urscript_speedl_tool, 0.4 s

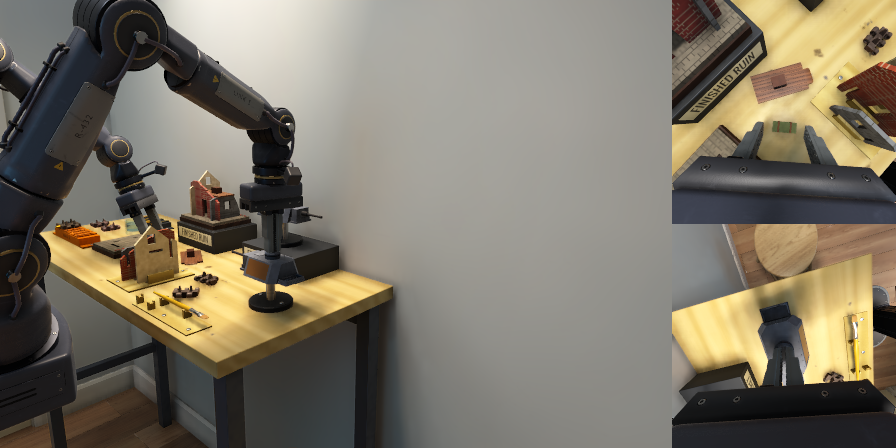R -119 266 914, -1 100 -1, -80 -1 -61, 5. L -453 327 1207, 37 93 -3, -6 0 -100, 57. Base. Camera 389, 0 24 97, 100 -1 0

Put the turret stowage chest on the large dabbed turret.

speedl(in_tool([0.000, 0.002, -0.036, 0.00, 0.00, 0.00]), a=5) # right
rq_move(238) # right
speedl(in_tool([0.000, 0.001, -0.001, 0.00, 0.00, 0.00]), a=5) # left
rq_move(124) # left
set_base([0.000, 0.000, 0.000])
